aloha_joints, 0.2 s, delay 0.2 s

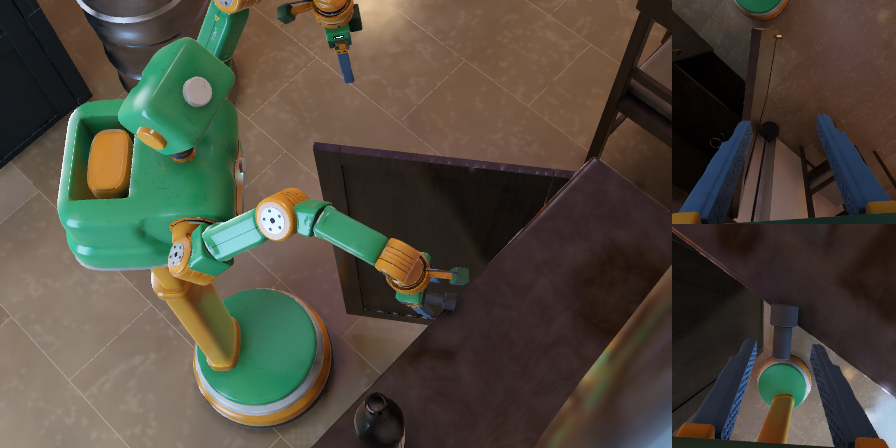R joints 132 -9 128 55 54 85 -18, 477 -238 1238, 24 10 -97, -24 -96 -16, 50. L joints 159 20 -134 60 -34 111 -147, 342 170 1359, 7 0 -100, -11 99 -1, 60. Torso joints 937. Camera 423 -767 2712, -7 41 -91, 100 -1 -8
[2.770, 0.346, -2.332, 1.048, -0.594, 1.937, -2.564, 0.75, 2.299, -0.164, 2.233, 0.967, 0.937, 1.484, -0.321, 0.63, 0.937]

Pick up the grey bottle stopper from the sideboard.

[2.810, 0.421, -2.094, 1.294, -0.742, 1.678, -1.847, 0.75, 2.264, -0.204, 2.263, 1.061, 0.966, 1.393, -0.371, 0.63, 0.937]
